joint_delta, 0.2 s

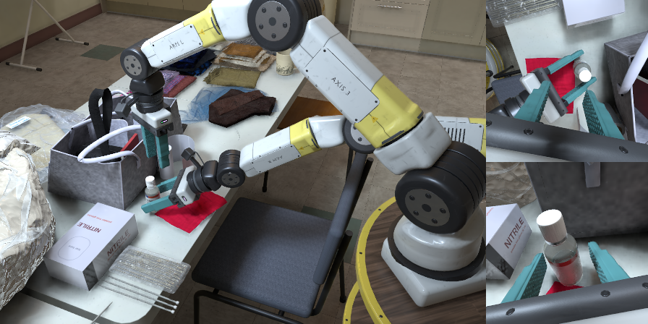R joints -46 98 22 35 138 2 9, 583 629 32, 36 80 -49, 91 -41 0, 64. L joints 30 44 -21 70 9 61 -113, 554 596 187, 0 0 -100, 91 42 0, 50. Camera -373 639 829, 78 -22 -59, -28 -96 -1

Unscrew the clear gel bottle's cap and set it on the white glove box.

R496496487507508506505500
